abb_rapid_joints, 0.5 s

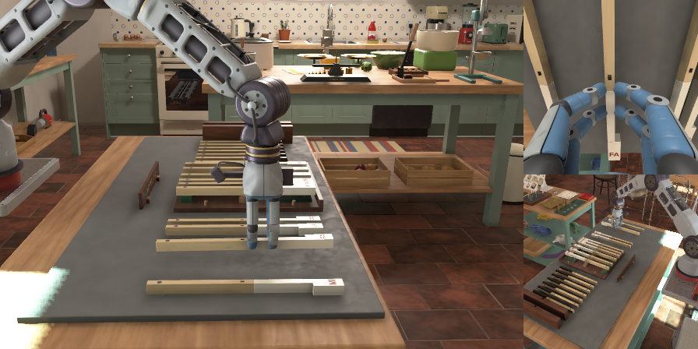R joints 24 51 76 0 53 -115, 901 -277 878, 0 0 -100, -1 100 0, 7, tips 18 -12 146, 18 11 146, -18 11 146, -18 -12 146. Torso joints 409. Base. Camera 866 -1159 1286, 4 95 -31, 100 -4 1
MoveAbsJ [24.2,51.1,76.1,0.2,52.9,-114.7], vmax, fine, tool0;
g_MoveTo 6.7;
Set_thumb [18.1,-11.8,145.9];
Set_index [18.4,10.9,146.1];
Set_middle [-18.4,10.6,146.3];
Set_ring [-18.4,-12.1,145.8];
Set_torso [409.4];
Set_base [0.0,0.0,0.0];

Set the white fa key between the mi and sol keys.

MoveAbsJ [20.1,45.5,79.3,0.1,55.7,-110.5], vmax, fine, tool0;
g_MoveTo 0.0;
Set_thumb [18.1,2.6,138.7];
Set_index [18.4,-11.0,135.5];
Set_middle [-18.4,-11.4,135.0];
Set_ring [-18.4,9.4,134.7];
Set_base [0.0,0.1,0.0];
